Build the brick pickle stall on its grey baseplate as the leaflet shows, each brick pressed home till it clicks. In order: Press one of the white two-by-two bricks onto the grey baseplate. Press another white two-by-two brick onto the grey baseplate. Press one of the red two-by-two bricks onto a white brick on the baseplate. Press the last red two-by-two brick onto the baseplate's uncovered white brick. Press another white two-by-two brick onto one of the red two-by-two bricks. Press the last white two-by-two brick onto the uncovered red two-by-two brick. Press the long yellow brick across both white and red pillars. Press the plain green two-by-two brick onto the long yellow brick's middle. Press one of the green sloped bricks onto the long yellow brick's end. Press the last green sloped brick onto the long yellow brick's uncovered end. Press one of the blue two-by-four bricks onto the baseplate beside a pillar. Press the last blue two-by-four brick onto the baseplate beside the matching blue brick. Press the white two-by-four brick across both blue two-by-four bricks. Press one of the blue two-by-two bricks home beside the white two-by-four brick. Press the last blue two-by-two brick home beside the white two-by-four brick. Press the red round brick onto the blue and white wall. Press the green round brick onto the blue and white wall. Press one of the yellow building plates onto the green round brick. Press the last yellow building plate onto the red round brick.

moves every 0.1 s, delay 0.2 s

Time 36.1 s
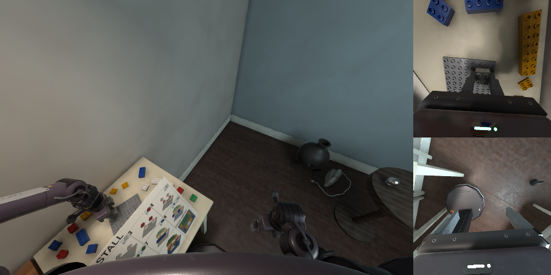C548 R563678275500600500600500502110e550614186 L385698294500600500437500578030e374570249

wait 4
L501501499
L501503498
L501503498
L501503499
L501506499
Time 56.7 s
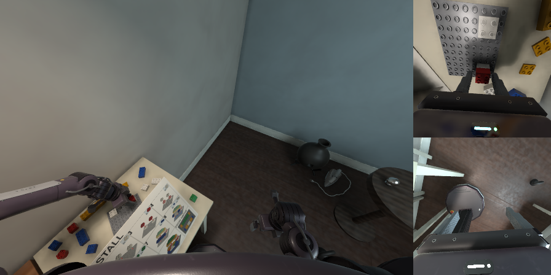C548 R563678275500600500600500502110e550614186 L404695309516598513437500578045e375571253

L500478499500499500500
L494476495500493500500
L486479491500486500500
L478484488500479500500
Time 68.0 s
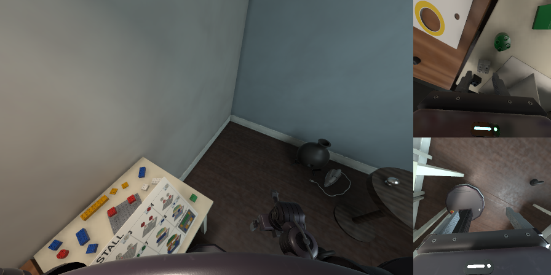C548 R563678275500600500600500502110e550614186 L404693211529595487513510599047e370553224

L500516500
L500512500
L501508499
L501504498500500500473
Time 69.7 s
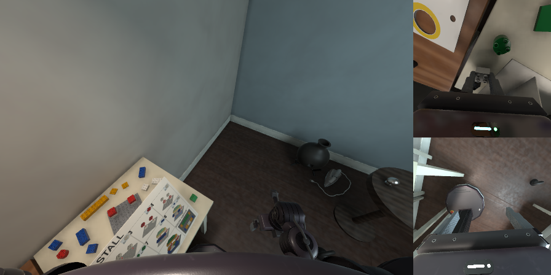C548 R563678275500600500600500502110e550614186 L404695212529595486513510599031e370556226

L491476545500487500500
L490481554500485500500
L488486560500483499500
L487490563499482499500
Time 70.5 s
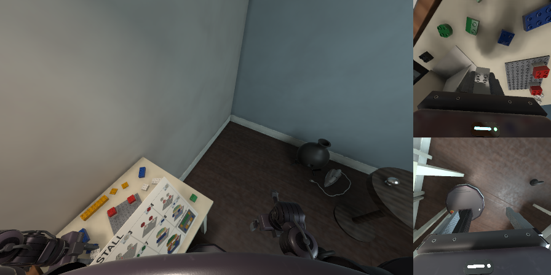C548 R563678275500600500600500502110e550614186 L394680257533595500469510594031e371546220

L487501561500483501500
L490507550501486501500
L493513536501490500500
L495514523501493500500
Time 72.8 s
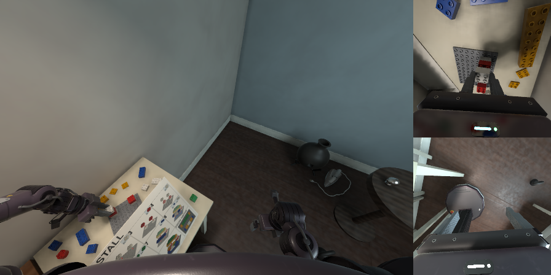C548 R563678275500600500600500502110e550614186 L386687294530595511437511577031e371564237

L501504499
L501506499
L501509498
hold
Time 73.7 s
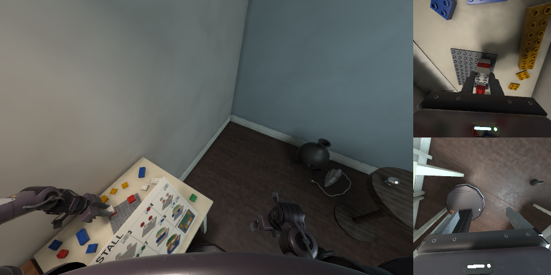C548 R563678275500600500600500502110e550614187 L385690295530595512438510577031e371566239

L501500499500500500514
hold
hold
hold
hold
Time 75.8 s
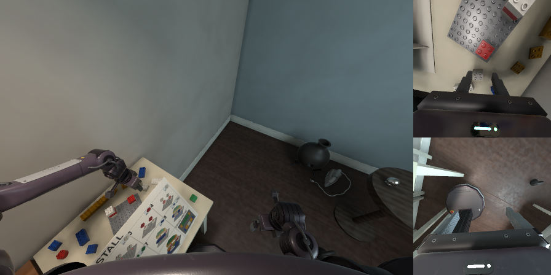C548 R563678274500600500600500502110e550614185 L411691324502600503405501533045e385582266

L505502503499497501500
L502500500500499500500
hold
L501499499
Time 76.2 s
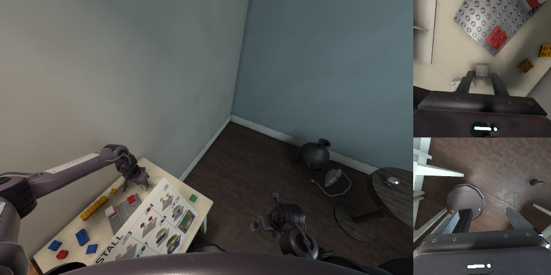C548 R563678274500600500600500502110e550614185 L414693328500600500403500526045e389584271

hold
hold
L501508498500499500500
L500516497
L501518497
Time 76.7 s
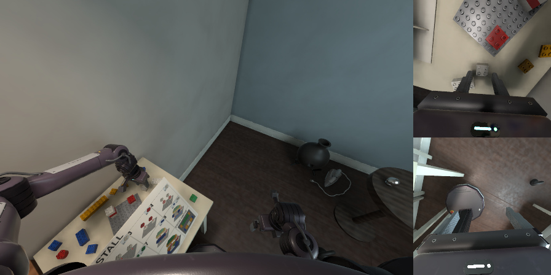C548 R563678274500600500600500502110e550614185 L414694328500600500403500526045e389584271

L501515498
L501510499
L501505499501499500475
L501501499
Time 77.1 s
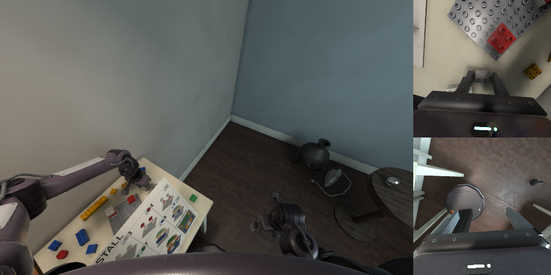C548 R563678274500600500600500502110e550614185 L414702327500600500403500525045e392588271

L501499499500500500500
hold
hold
hold
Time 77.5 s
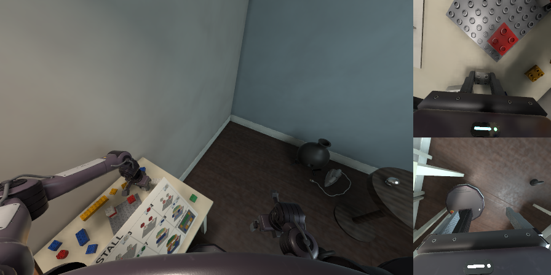C548 R563678274500600500600500502110e550614185 L414702327500600500403500524031e392588272

L501498499
L501491499
L500483498500501500500
L497477494500506500500
L495474489500512500500
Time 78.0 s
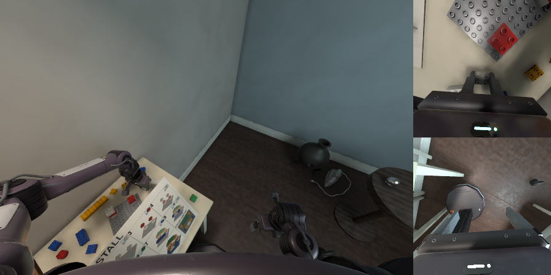C548 R563678274500600500600500502110e550614185 L414701327500600500403500524030e392588271

L492471483500517500500
L490471479500520500500
L487476475500524501500
L486484474500526500500
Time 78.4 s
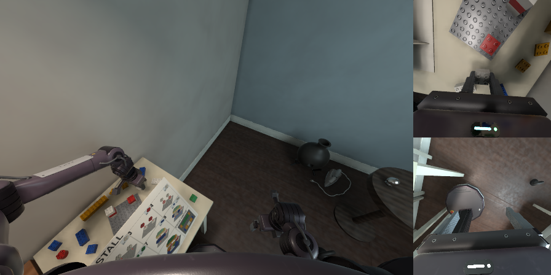C548 R563678274500600500600500502110e550614185 L412690323500600500408500540030e385581266

L489496477500522500500
L492506482500516500500
L494510488499511500500e498497497
L496509493500507500500
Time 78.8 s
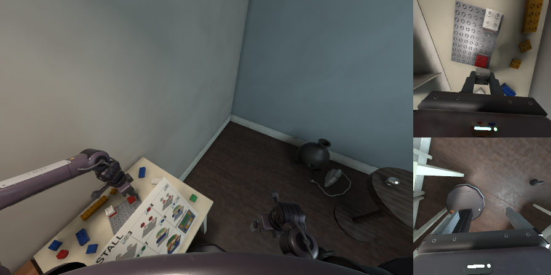C548 R563678275500600500600500502110e550614186 L406684312500600500430500572030e377574256

L499507496
L500507497
hold
hold
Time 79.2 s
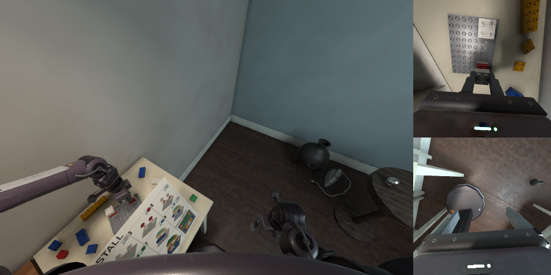C548 R563678275500600500600500502110e550614185 L404688309500600500437500578030e377574256

hold
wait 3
L501501499
L500502498
L500502498
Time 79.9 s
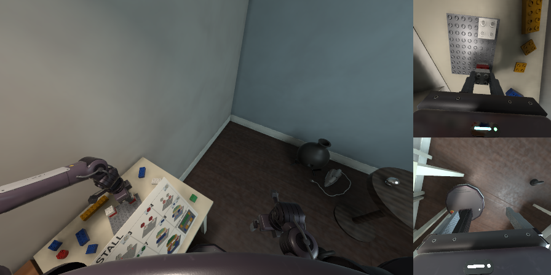C548 R563678275500600500600500502110e550614185 L404689310500600500437500578030e377574256

L500503499
L501506499
L501508499
L501509499500501501500
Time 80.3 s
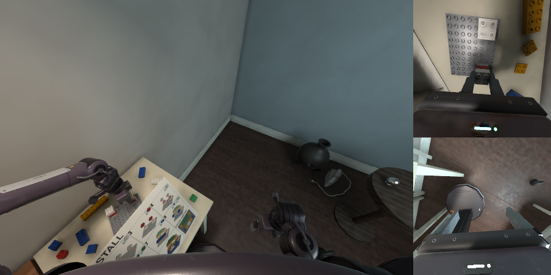C548 R563678275500600500600500502110e550614186 L403690309500600500437500578030e378575256

hold
L501509499499500501500
hold
hold
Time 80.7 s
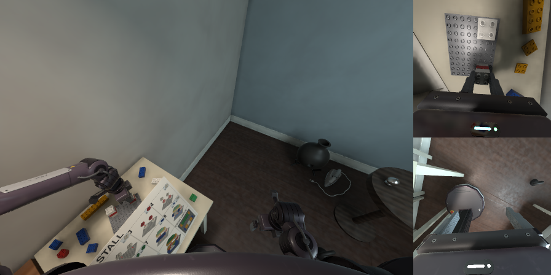C548 R563678275500600500600500502110e549614187 L403691311501600501437500578030e377575258

L501506499
L501503499
L501501499
L501500499
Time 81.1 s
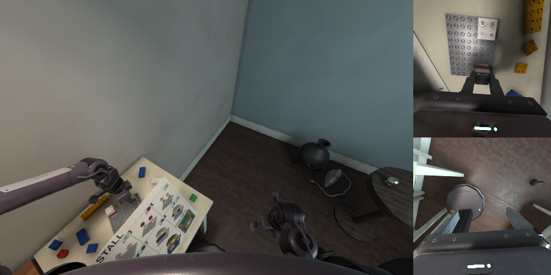C548 R563678275500600500600500502110e550614187 L403690310500600500437500578030e377575258

L501498499
L501497499
L501497499
hold
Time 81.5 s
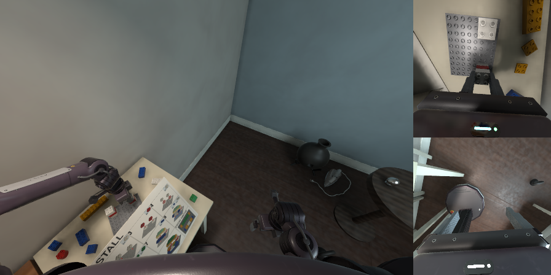C548 R563678275500600500600500502110e550614185 L404690309500600500437500578030e378575256

L501500499500501500500
L501503500
L502506499
L501508499
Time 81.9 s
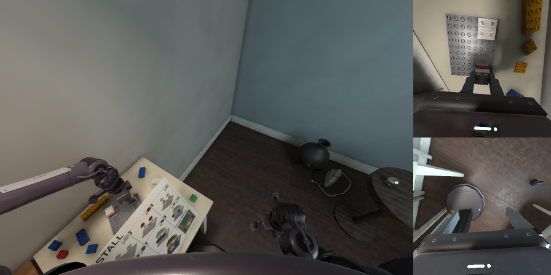C548 R563678275500600500600500502110e550614186 L403690310500600500438500578030e378575257

L501508499
L501506499
hold
hold
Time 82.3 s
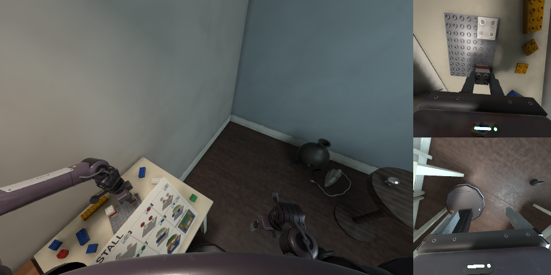C548 R563678275500600500600500502110e550614186 L403691310500600500438500578030e378576258

L501503499
L501500499500500500513
hold
hold
hold
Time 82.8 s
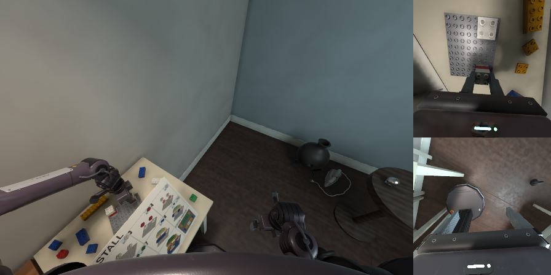C548 R563678275500600500600500502110e550614186 L403691310500600500438500578030e378576258

L501499498
hold
L501497499
L501488499
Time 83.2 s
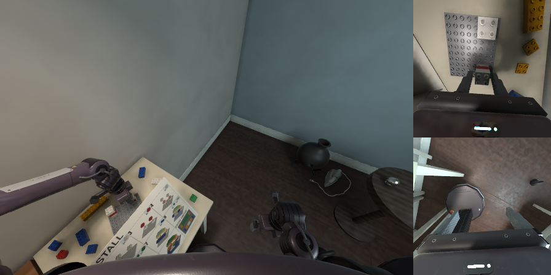C548 R563678274500600500600500502110e550614185 L404691310500600500438500578043e378576257

L499478499501500500507
L491475497502498501500
L480476495503496503500
L469482494504494504500
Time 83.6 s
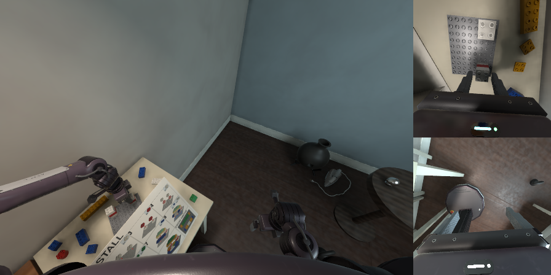C548 R563678274500600500600500502110e550614185 L403685309500600501438499578043e376572253

L461490492505492505500
L454500490506491506500
L449509490507491507500
L447518490507491507500
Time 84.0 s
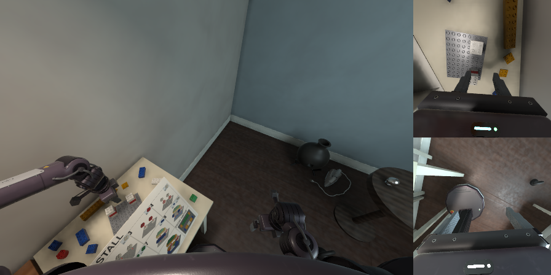C548 R563678275500600500600500502110e550614186 L390679307494600506431492572050e373567246

L449523490506491507500
L460520492505492506500
L471515494504494505500
L481511496503496504500
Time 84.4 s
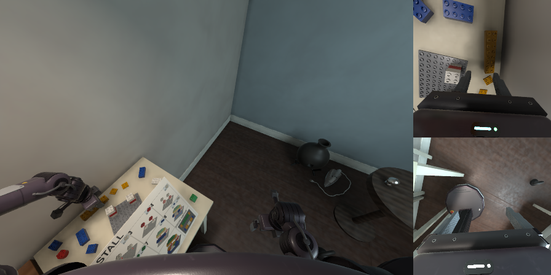C548 R563678275500600500600500502110e550614186 L367686303483598514424478561050e372566241

L489507497
L495503498501499501500
hold
hold
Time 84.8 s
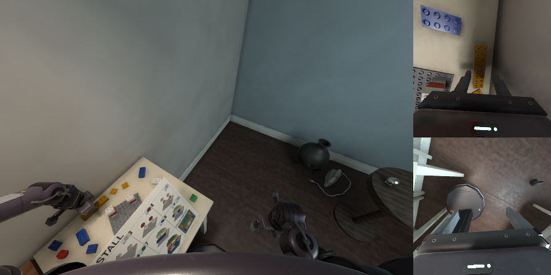C548 R563678275500600500600500502110e550614186 L358692302477596516421471555050e372568241

hold
hold
L501507499
L501516499e504510513
L501518499
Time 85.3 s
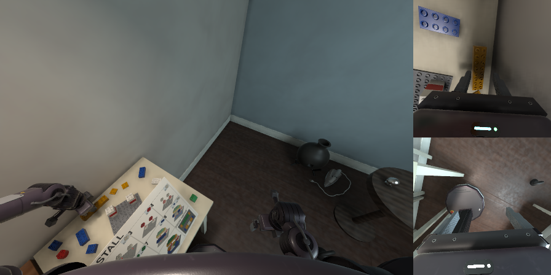C548 R563678275500600500600500502110e550614186 L357694302476596517421471554050e372569242

L500514500
L501510498
L502505499500500501470
hold
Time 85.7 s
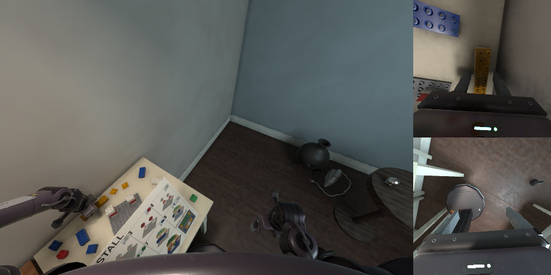C548 R563678275500600500600500502110e550614186 L357701301476596517421471554050e374572245

hold
hold
hold
hold
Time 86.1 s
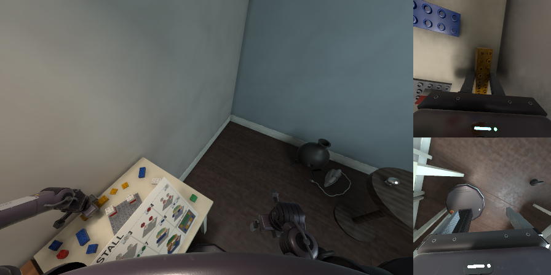C548 R563678275500600500600500502110e550614186 L357702302475596516421470554033e374573246

L501497499
L501485499
L502472500
L511463500500503500500
L522461500500506500500
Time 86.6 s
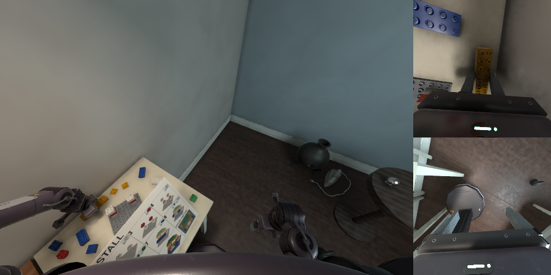C548 R563678275500600500600500502110e550614186 L357699301475596516421471554033e374572245

L533461500500508500500
L542465500500509500500
L551474502500511500500
L555486502500512499500
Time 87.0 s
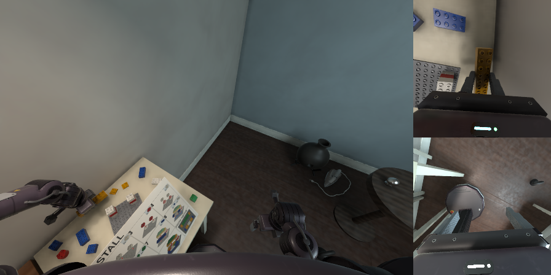C548 R563678275500600500600500502110e550614186 L366683302477596518426471560033e371562237

L547500501500510499500
L535510500500508500500
L525513500500506500500
L516512499500503500500
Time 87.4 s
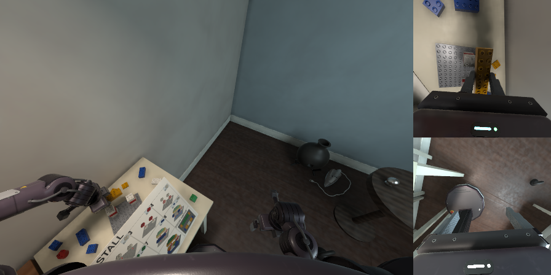C548 R563678275500600500600500502110e550614186 L386676303481596522436471571033e370562237

L508509499500501500500
L503507499
hold
L501500499
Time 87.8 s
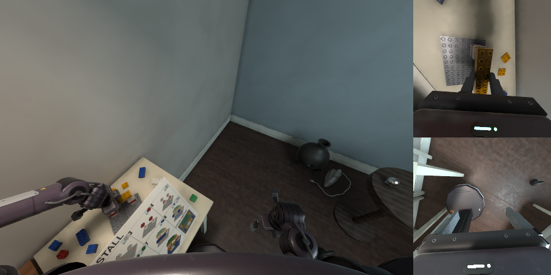C548 R563678275500600500600500502110e550614186 L394682303482596523440471575033e371566240

hold
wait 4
L501501499
L501503499
L501504498
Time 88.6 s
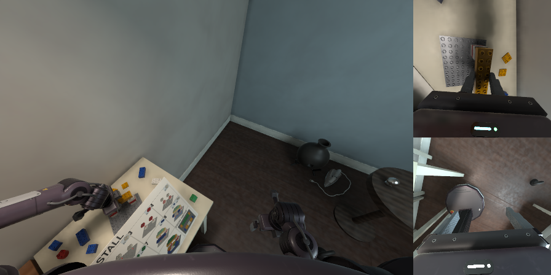C548 R563678275500600500600500502110e550614186 L394683303482596523440471575033e372566241

L501504499
L501507499
L501510499
L501511499
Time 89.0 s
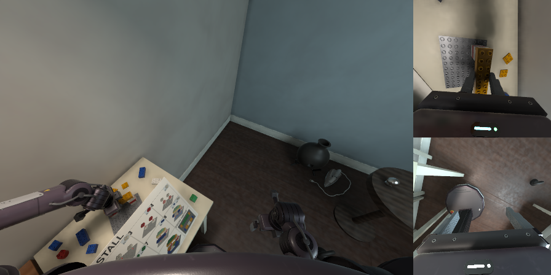C548 R563678275500600500600500502110e550614186 L394685303482596523440471575033e372567241

hold
hold
L501504499
L501501499499500499512
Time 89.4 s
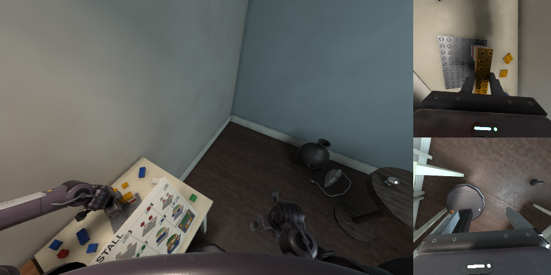C548 R563678275500600500600500502110e549614187 L393686304481595524441470575033e371568243

L501500499
L501500499500500500500
hold
hold
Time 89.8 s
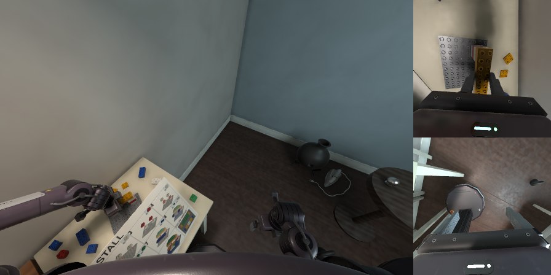C548 R563678275500600500600500502110e550614186 L394685303482596523440471575033e372568242

hold
L501497499
L501491499
L500484497499500499500
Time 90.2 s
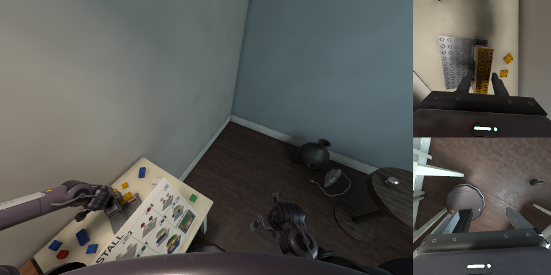C548 R563678275500600500600500502110e550614186 L394686303482596523440471575045e372568242

L497478490498498499500
L492476481498497499500
L487480471498496498500
L483486463497495497500
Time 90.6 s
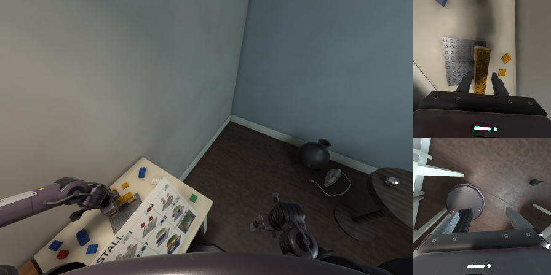C548 R563678275500600500600500502110e550614186 L393680301482596521439472574045e371564238

L479495455496494496500e499477470
L476503451495494495500e502480471
L476510449495493495500e503483476
L475516447496493496500
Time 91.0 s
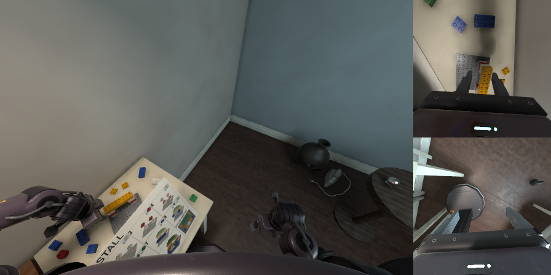C548 R563678275500600500600500502110e550614186 L384674283486598514432480570045e370551223

L475520447496493495500
L475522447496494495500
L475523448496494495500
L476523450496493496500
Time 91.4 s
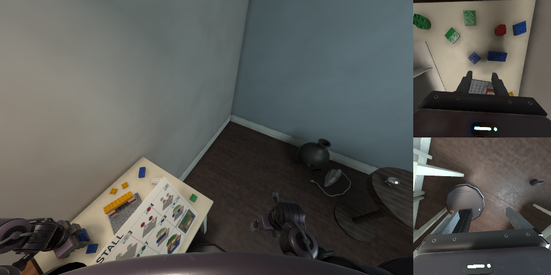C548 R563678275500600500600500502110e550614186 L374680263492599507424489564045e371547219

L481519460497494497500
L487513471498496497500
L492508480499498498500
L495506487499499499500
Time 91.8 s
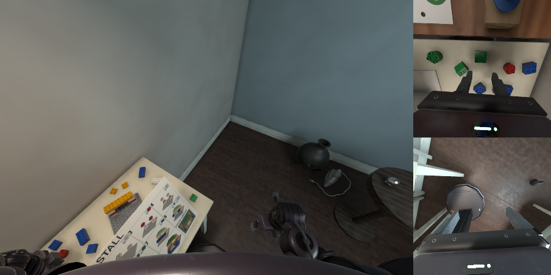C548 R563678275500600500600500502110e550614186 L364690243498600501418497557045e371548221

L498503493
hold
hold
hold
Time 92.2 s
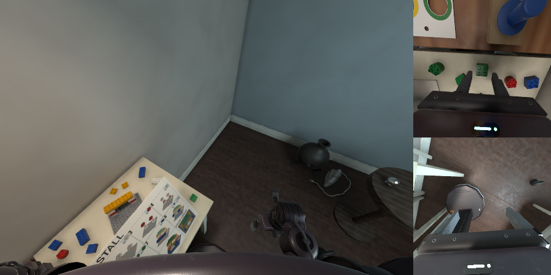C548 R563678275500600500600500502110e550614186 L361693236500600500417500556045e371550222

hold
hold
hold
L501500500
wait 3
L501508499
L501516498
